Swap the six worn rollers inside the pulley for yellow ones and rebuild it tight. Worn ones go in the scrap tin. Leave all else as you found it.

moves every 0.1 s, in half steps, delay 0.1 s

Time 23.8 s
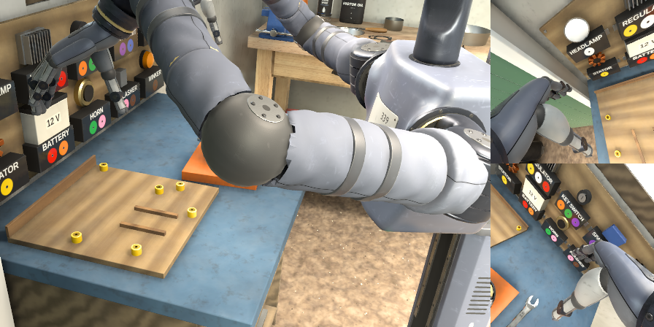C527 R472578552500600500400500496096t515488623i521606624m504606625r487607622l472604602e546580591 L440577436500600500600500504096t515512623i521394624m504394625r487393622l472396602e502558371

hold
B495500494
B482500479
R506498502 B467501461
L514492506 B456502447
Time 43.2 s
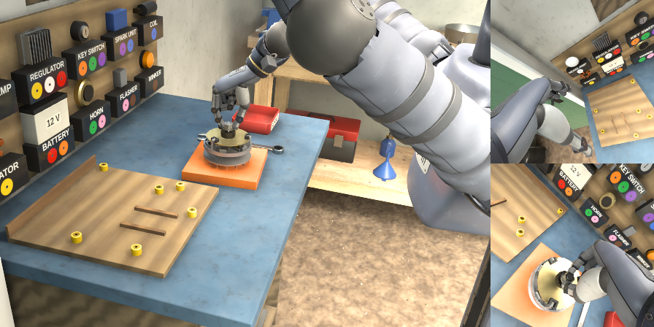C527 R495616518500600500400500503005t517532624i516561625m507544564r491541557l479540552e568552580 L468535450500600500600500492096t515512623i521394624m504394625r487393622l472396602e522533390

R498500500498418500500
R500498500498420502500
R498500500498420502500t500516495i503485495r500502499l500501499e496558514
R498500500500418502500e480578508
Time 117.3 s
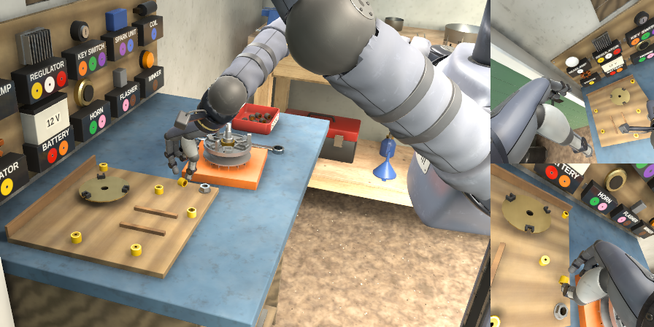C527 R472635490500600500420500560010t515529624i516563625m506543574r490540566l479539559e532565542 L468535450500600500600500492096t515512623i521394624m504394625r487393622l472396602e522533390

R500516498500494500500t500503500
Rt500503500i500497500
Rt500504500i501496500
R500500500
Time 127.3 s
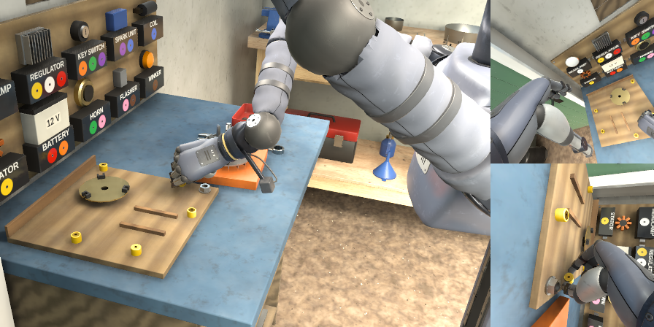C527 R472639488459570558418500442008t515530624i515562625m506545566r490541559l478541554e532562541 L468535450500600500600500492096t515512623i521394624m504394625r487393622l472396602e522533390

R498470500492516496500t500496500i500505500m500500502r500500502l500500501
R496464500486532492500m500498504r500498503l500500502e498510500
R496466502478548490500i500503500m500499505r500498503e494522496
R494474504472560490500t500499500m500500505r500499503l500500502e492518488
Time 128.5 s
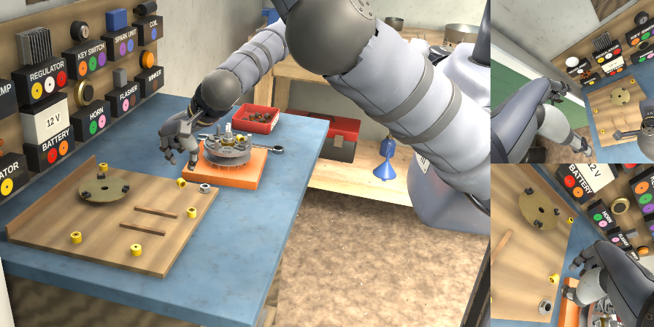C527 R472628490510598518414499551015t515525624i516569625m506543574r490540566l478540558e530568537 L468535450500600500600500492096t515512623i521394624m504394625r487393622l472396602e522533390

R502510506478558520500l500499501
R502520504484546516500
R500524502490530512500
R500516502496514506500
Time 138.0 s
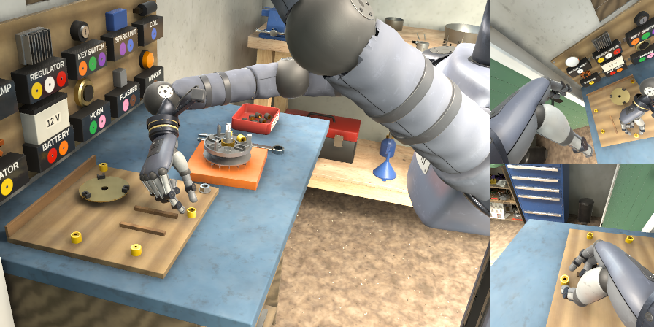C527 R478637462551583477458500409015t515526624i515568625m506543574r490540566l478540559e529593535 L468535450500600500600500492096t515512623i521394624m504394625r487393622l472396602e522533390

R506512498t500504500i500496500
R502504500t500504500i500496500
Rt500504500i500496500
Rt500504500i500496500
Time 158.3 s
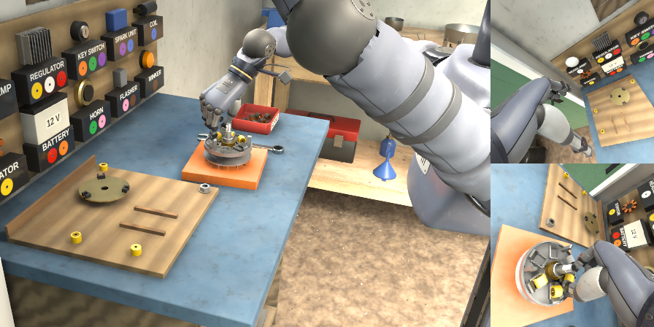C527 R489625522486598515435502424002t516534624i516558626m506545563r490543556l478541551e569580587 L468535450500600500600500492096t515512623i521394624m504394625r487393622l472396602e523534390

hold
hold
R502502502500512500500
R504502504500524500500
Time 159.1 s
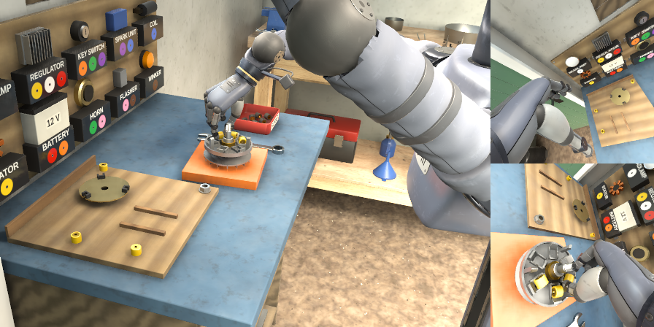C527 R491626523489598517417500445002t516534624i516558626m506545563r490543556l478541551e571580588 L468535450500600500600500492096t515512623i521394624m504394625r487393622l472396602e523534390

R514502504500568500500
R514502502500568500500e462494478
R516502500500568500500e456492472
R516502498500568498500e452494468
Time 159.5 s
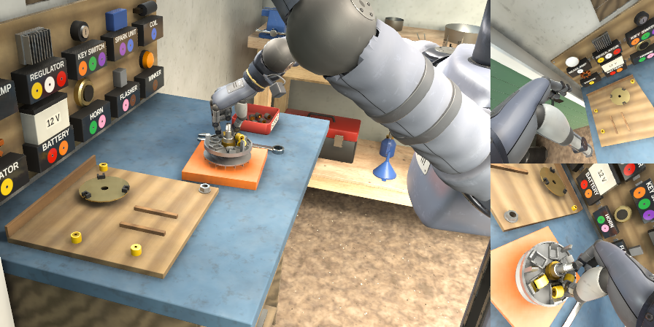C527 R494626525498598520400500490002t516534624i516558626m506545563r490543556l478541551e565580585 L468535450500600500600500492096t515512623i521394624m504394625r487393622l472396602e522533390

R516502498500566498500e448496460
R516502496502566498500
R516502492500568498500e448488454
R514502490500568498500e450470452
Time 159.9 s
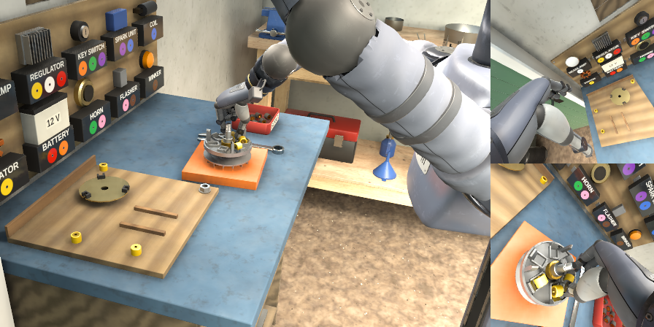C527 R498626525507598519408500539002t515534624i516558626m506545563r490543556l478541551e555579578 L468535450500600500600500492096t515512623i521394624m504394625r487393622l472396602e522533390

R512502488500566498500e454450448
R512502488500566498500e460442448
R512502488500566498500e466444448
R508502486500564498500e470448448
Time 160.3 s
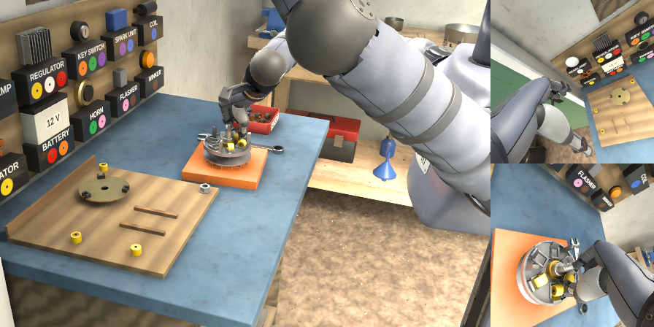C527 R501626522515598513437500578002t515534624i516558626m506545563r490543556l478541551e546570568 L468535450500600500600500492096t515512623i521394624m504394625r487393622l472396602e522533390

R506502488500556498500e478452454
R504502490498546498500e484460460
R502502492498534500500e490468470
R502502494500522500500e494474478
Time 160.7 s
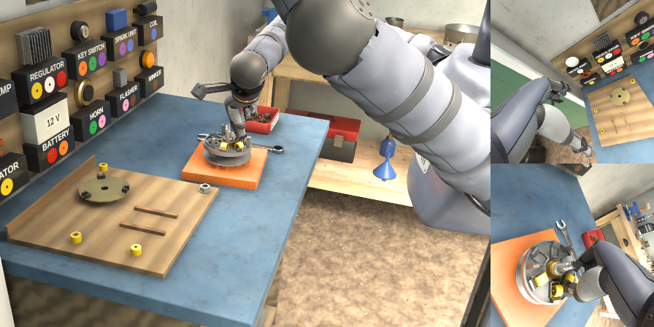C527 R502626520520598506474500597002t515534624i516558626m506545563r490543556l478541551e541559558 L468535450500600500600500492096t515512623i521394624m504394625r487393622l472396602e522533390

R502502496500510500500
hold
hold
hold
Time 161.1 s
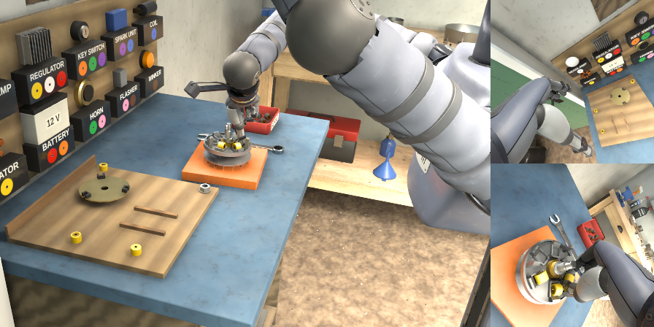C527 R503626519520598504485499599002t515534624i516558626m506545563r490543556l478541551e540556555 L468535450500600500600500492096t515512623i521394624m504394625r487393622l472396602e522533390

hold
Rt500507498i501492498e502492498
Rt500502500i500498500
R498500500t500499500i500501500e502486494
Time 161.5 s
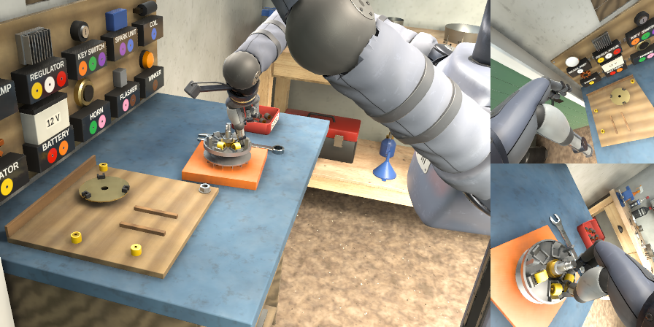C527 R503626519520598504484500599002t515534624i516558626m506545563r490543556l478541551e540555555 L468535450500600500600500492096t515512623i521394624m504394625r487393622l472396602e522533390

R500496500t500498500i500502500e504480492
R500478500t500497499i499504499e508466490
R500458500t500495500i499507500m500500501r500500501l500500501e514452488
R494442498498500502500t500490500i500510499m500499505r500499502e522436482
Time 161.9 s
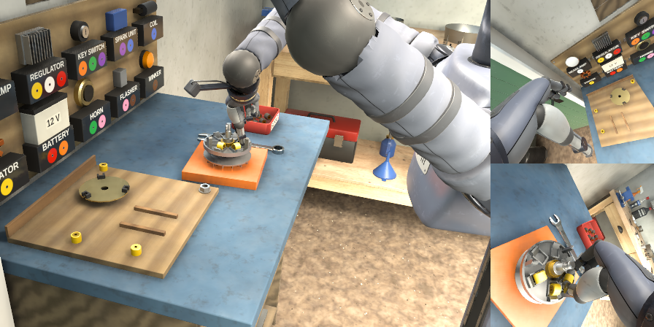C527 R502624519521598504484500599006t516531624i516560626m506545563r490543556l478541551e541551553 L468535450500600500600500492096t515512623i521394624m504394625r487393622l472396602e523533390

R486440496498500504500t500492501i500507500m500499504r500498506l501498505e520444480
R458452490498496514500t500497500m500499507r500499504l501499504
R430472486496494522500m500500506
R406494482494492530500m500500506r500500502l500500502
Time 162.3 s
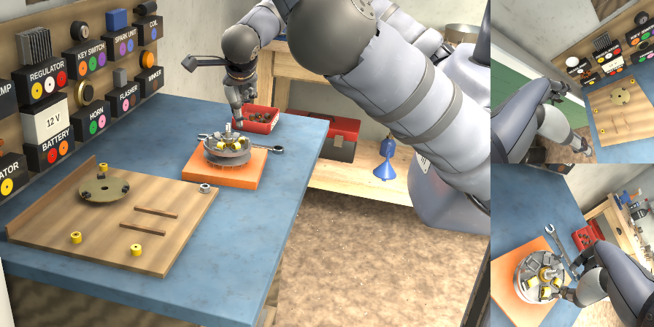C527 R498612518516599502483500599019t515523624i515570625m507543568r490541561l478540556e545540549 L469535450500600500600500492096t515512623i521394624m504394625r487393622l472396602e522533390

R392510478492492536500m500500502
R388522478492490538500m500500502r500500502l500500502
R390528478492490538500r500500502
R392534478490490536500r500500502
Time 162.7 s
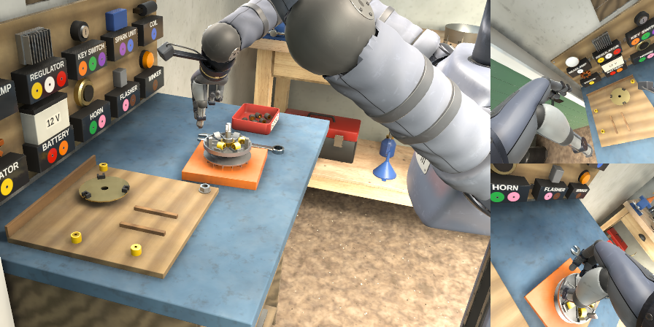C527 R475613513492600498477500597018t515524624i515570625m507543573r490541563l478540558e540545545 L468535450500600500600500492096t515512623i521394624m504394625r487393622l472396602e522533390

R392540478490492536500
R392544478490492536500r500499501l501499501
R394548480490492536500e470572478
R402552482490492534500e474574478
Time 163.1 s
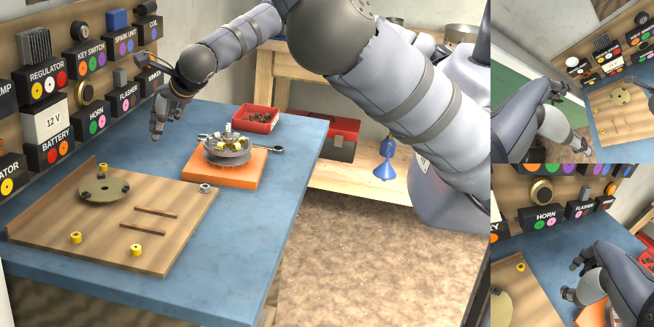C527 R451621509468594490471500596018t515524624i515570625m507543574r490541565l478540559e534555539 L468535450500600500600500492096t515512623i521394624m504394625r487393622l472396602e522533390

R412556484490492530500
R436550488492494522500
R462542492494496516500e488558490
R482526496
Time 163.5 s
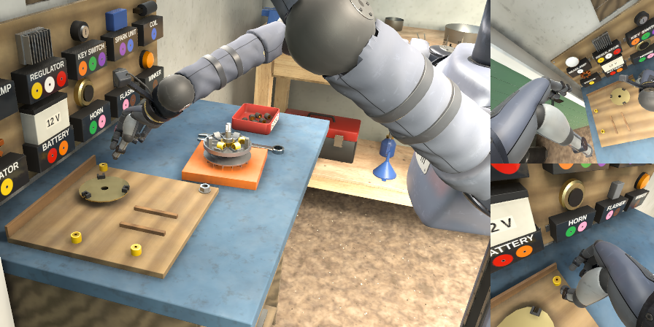C527 R432631505451585482466500594018t515524624i515570625m507543574r490540566l479539559e529569534 L468535450500600500600500492096t515512623i521394624m504394625r487393622l472396602e522533390

hold
hold
hold
R492514494t500503501i500496500
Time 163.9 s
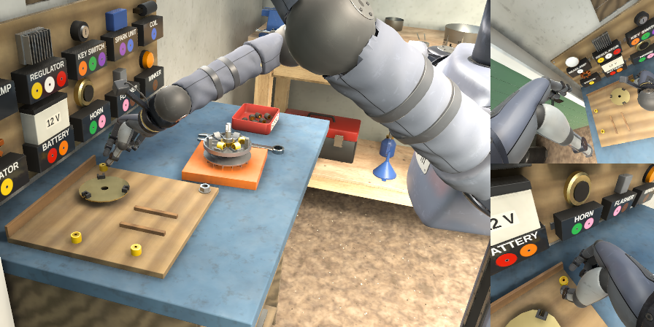C527 R430635505448583480465500594018t515524624i515570625m507543574r490540566l479539559e528574534 L468535450500600500600500492096t515512623i521394624m504394625r487393622l472396602e522533390

R484528492i500495500
R488526492t500504500i500495500
R496514498t499506500i500495500
Ri500495500
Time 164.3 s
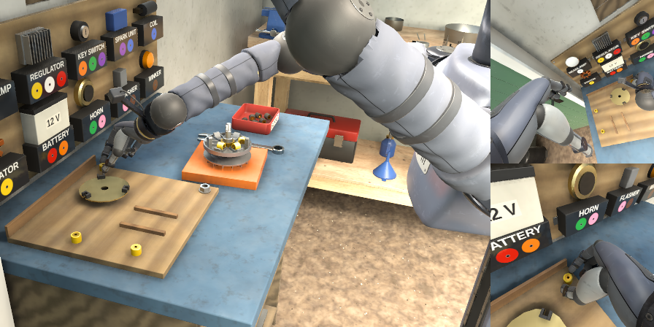C527 R428639503448583480465500594013t516527625i515565626m507543574r490540566l479539559e527578530 L468535450500600500600500492096t515512623i521394624m504394625r487393622l472396602e522533390

Rt499505500i500494500
Rt499506500i500494500
Rt500504499i501496499
Rt500509497i501493497m500500498r500500499l500500499
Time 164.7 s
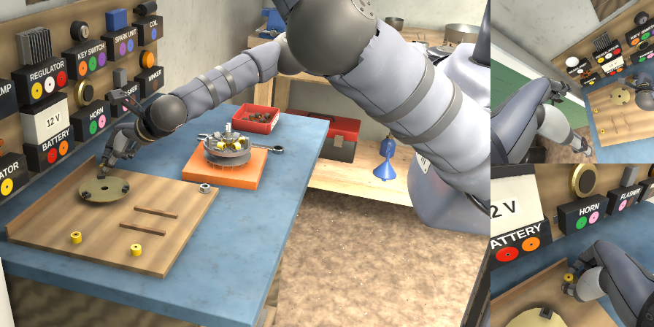C527 R428639503448583480465500594006t515530625i515561626m507543574r490540566l479539559e527578530 L468535450500600500600500492096t515512623i521394624m504394625r487393622l472396602e522533390

Rt501514495i502488495m500500497r500500497l500500497
Ri502488495m500500497l501500497
R500498500t500511497i502490497m500500497r500500497
R504488498502498496500t500507498i501493498m500500497r500500497l501501498
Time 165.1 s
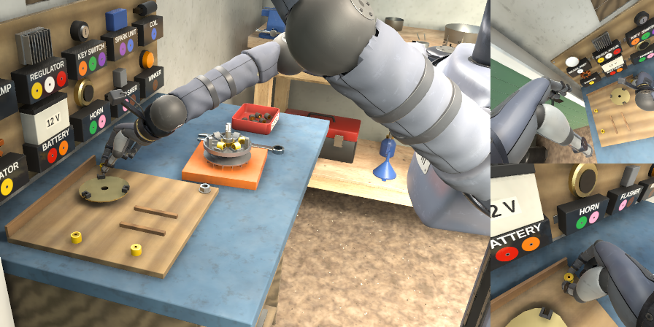C527 R428639503448583480465500594004t516532624i516560625m507543572r490540563l479539557e527578530 L468535450500600500600500492096t515512623i521394624m504394625r487393622l472396602e522533390

R510474496504496490500t500505499i501495499m500500497l500500498
R526468490510490478500m500500497r500501497l500500498
R542472484516484464500i501494498m500500497l500501498
R554476478522478454500m500501498
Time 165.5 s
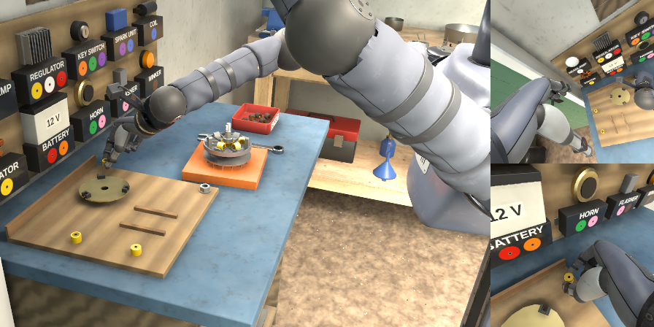C527 R429636503453586481463500593005t515532624i516561626m507544568r490540561l479539555e527575531 L468535450500600500600500492096t515512623i521394624m504394625r487393622l472396602e522533390

R562484472528476448500t501507498i501493498r500501499e498470466
R566490470532474444500t501509498i501492498m500501499r500501499l500501499e496474450
R568496468536474444500t501510497i501491497m500500498r500501498e494496444
R570502468538474448500t501511497i501489497m500500498l500501499e492520448
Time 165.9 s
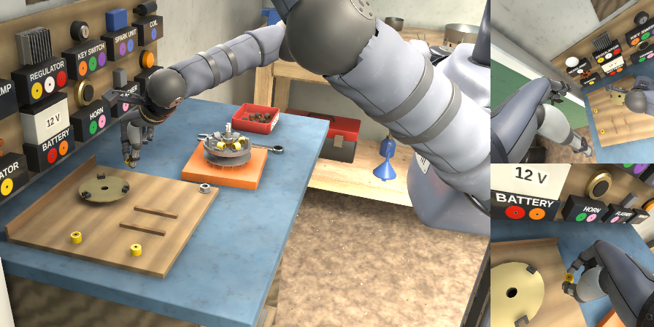C527 R445632497493600495446500584006t515532624i516560625m507545566r490541558l479541553e527569525 L468535450500600500600500492096t515512623i521394624m504394625r487393622l472396602e522533390

R570510468540474450500t502512496i502488496m500500498r500501498l500500499e494536448
R564512472540476454500t502513496i502487496l500500499e498544450
R558516474538478460500e500548454
R550520478532482468500e500544458 Le500500500
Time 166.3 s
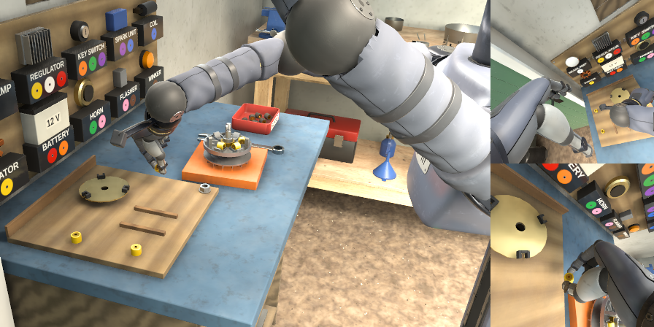C527 R460633492527593525431500573005t515532624i516560626m507545563r490542556l478542551e526575514 L468535450500600500600500492096t515512623i521394624m504394625r487393622l472396602e522533390

R540522482526486476500e502538466
R526524488518490484500t501508498i501491497e502534474
R516524494512494492500t501505499i501494498
R508514498506498496500m500500501r500500501l501500501
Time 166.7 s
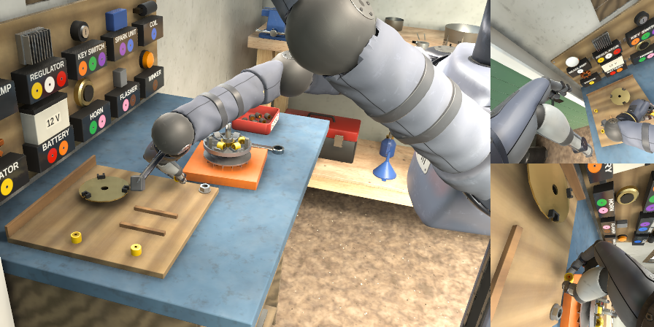C527 R469636489539581545424500565005t515532624i516560626m507545563r490542556l478542551e526583507 L468535450500600500600500492096t515512623i521394624m504394625r487393622l472396602e522533390

R502504500m500500502r500500502
Rl501499502
hold
Rt500504499i500496499
